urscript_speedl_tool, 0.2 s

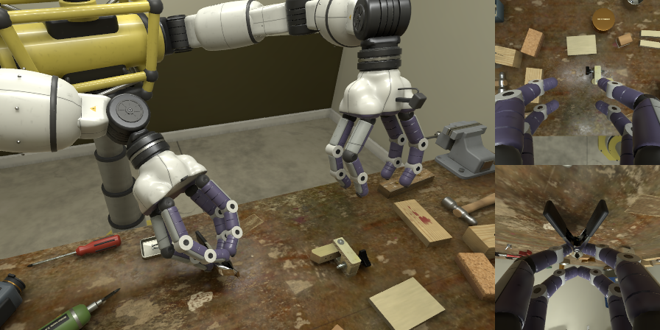R -39 542 437, 59 64 -48, 63 0 78, 17, tips 29 -22 233, 29 21 232, -29 10 229, -29 -10 229. L 306 441 578, 12 94 -32, -94 0 -34, 89, tips 29 58 235, 29 -58 234, -29 -58 234, -29 58 235. Camera 1534, 2 58 81, 100 -4 0

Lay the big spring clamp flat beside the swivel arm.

speedl(in_tool([-0.001, 0.006, 0.001, 0.00, 0.00, 0.00]), a=5) # right
rq_move(252) # right
set_thumb([0.000, 0.000, 0.000]) # right
set_index([0.000, 0.000, 0.000]) # right
set_middle([0.000, 0.000, 0.000]) # right
set_ring([0.000, 0.000, 0.000]) # right
speedl(in_tool([-0.005, -0.006, -0.002, 0.00, 0.00, 0.00]), a=5) # left
rq_move(142) # left
set_thumb([0.000, 0.000, 0.000]) # left
set_index([0.000, 0.000, 0.000]) # left
set_middle([0.000, 0.000, 0.000]) # left
set_ring([0.000, 0.000, 0.000]) # left
